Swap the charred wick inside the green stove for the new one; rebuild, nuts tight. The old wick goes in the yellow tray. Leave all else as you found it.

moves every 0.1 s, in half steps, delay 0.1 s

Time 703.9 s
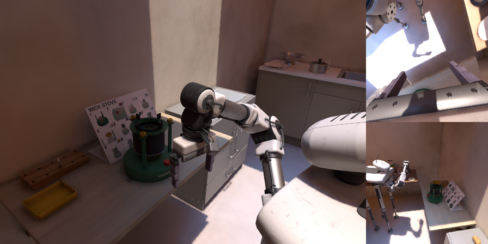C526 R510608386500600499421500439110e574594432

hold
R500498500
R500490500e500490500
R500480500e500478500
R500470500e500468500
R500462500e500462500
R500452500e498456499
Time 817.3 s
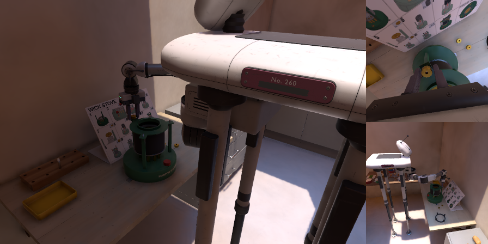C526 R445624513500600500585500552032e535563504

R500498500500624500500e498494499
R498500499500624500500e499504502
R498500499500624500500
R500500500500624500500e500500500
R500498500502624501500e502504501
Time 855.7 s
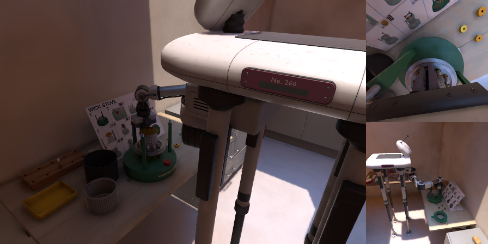C526 R458650508500600500582500557008e548581504

R500454500
R499450502497500498500
R496450502495500497500
R495450504495500497500e489482502
R495442504e491478499
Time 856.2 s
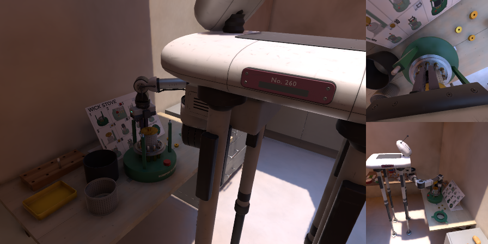C526 R458639508501600498582500557008e547575503

R497428505e492470497
R497404505
R497384505
R498380503
R496390500
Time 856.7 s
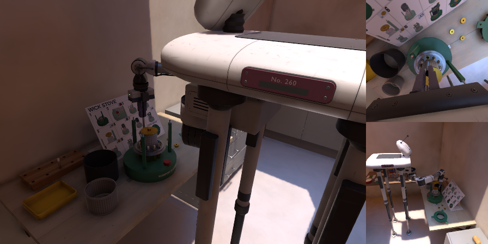C526 R457617510502600497582500557008e545566502

R481416485503500499500
R464446467506500502500
R441482441513502506500
R423510424520504510500
R412532415525504513500e432504518
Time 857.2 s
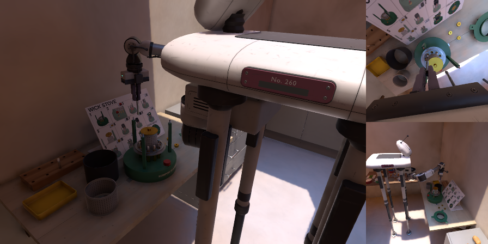C526 R450598503500600502582499557008e538554500

R410544414526504515500e418516521
R409550416527504517500e401526522
R412552415527504517500e390518513
R412556415527504517500e380506499
R413558418527504517500e367520493
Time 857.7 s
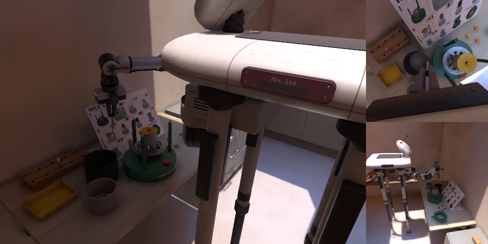C526 R426609481488596526585496553008e515557504

R414560419527504517500e357526482
R417564418527504517500e355518464
R418564421529504518500e354510447
R418564421529504518500
R419568422527504517500e359520417
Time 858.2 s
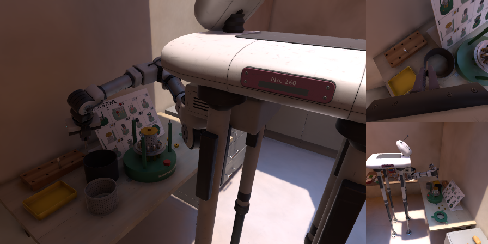C526 R404625459476583550587496549008e478561496

R419570422527504517500e367524403
R423572424526504519500
R424574425524502518500
R432578435520502513500
R445576446513502509500
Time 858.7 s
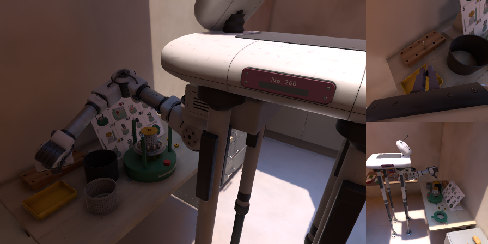C526 R384644439465564568589499546008e445570471

R467564467
R486548489502500501500
R496526502
hold
hold
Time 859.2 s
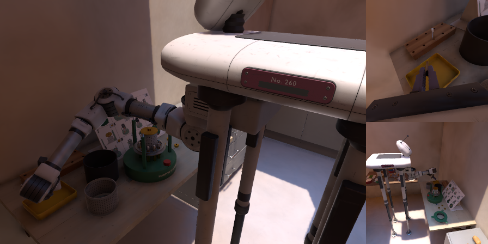C526 R376658431463558573589500545008e436582458

R500500500
hold
hold
R502516501
R504530500
R504538500
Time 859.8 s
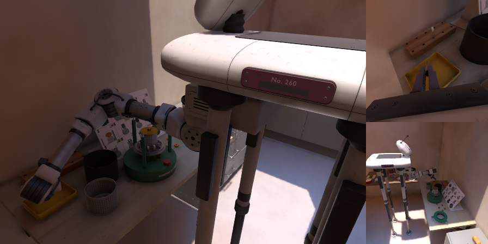C526 R376661431463558573589500545008e436583458

R503536502
R503532502
R502522501500500500516
R500512500
hold
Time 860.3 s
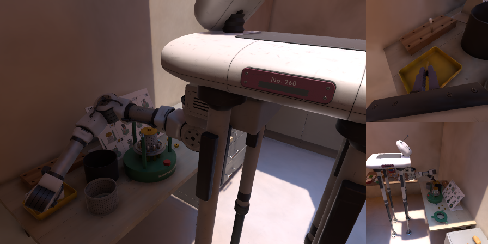C526 R377668431463558573589500545008e435588457

hold
hold
hold
hold
hold
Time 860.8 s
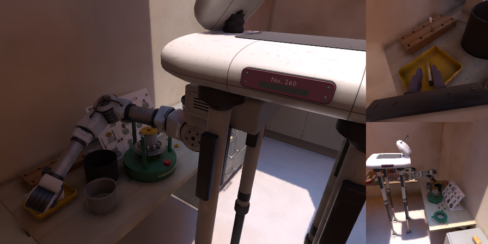C526 R377669431463558573589500545024e435588457

R501480498
R501458503497500501497
R496444517488504500500
R492444538478508498500
R487454561463512495500
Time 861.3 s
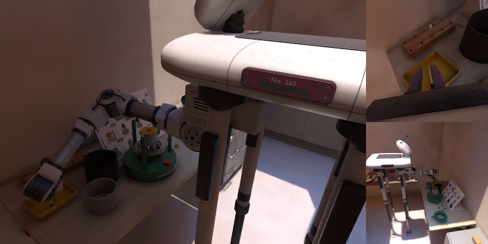C526 R376660433465562570590502543022e437584460

R484464577452516493500
R480474587446520492500
R482480588444522490500
R481486590447522487500
R481490590449522486500
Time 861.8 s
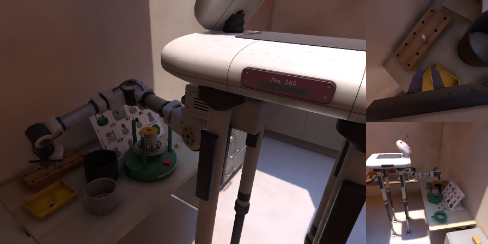C526 R372652454480590540596510524021e452580482

R482492588450524485500
R483496586451524483500
R483500579462520485500
R484504566476514489500
R491514540489506495500
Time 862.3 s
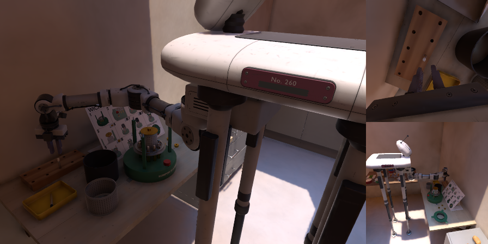C526 R367651476498600503600502502021e457588487

R495520518497502498500
R498518506
hold
R500500500
hold
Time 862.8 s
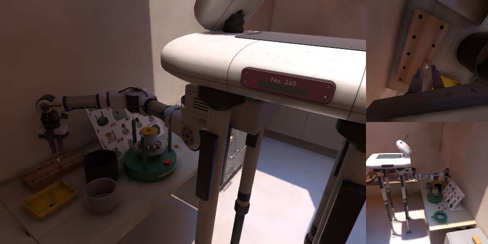C526 R366654479500600500600500500021e456591486

hold
hold
R497522501500500500497
R496544502
R496550502
R497538501
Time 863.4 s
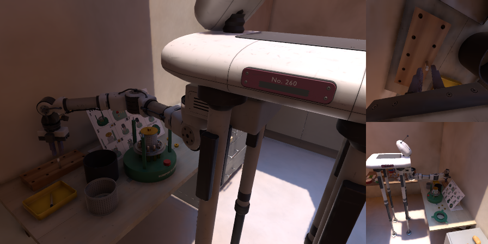C526 R365658480500600500600500500019e455593485

R500522500
hold
hold
R500500500500500500496
hold
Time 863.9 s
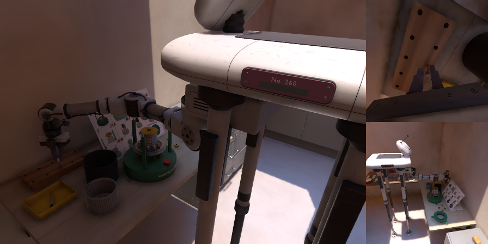C526 R365664480500600500600500500018e455595485

hold
R500500500500500500496
hold
R500500500500500500497
hold
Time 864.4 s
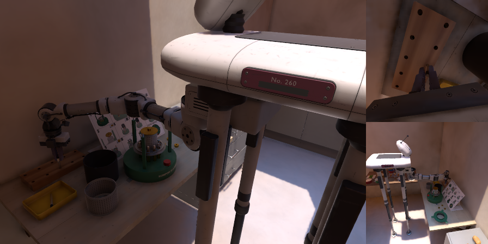C526 R365664480500600500600500500010e455595485

hold
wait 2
R500480500
R500456500
R506432502
R515418503500498500500
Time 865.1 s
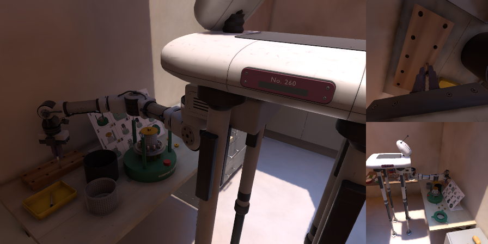C526 R365659480500600500600500500008e455593485

R540408511500492500500
R567408522500486500500
R589412528498482499500
R599416530498478499500
R603422533499476497500
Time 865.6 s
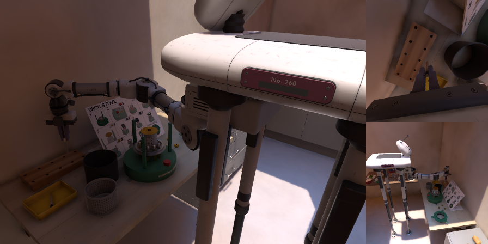C526 R378637484500600500600500509008e467581494

R605428532499478497500
R607432533498478499500
R610432535498478499500
R612436536498476499500
R613438535499476497500e607458511
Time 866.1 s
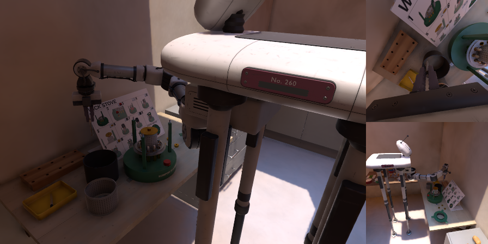C526 R405617493500600500596500529008e494572505

R613444535498478496500e610456502
R615446536497478498500
R618452538498476499500
R618458538498478499500e613470482
R612472536498482499500e608472476
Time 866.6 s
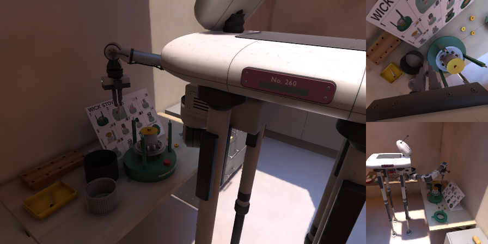C526 R435603502501600499588500548008e522564506

R601488531498486499500
R571518522498490499500
R539546513
R515580507
R505604503
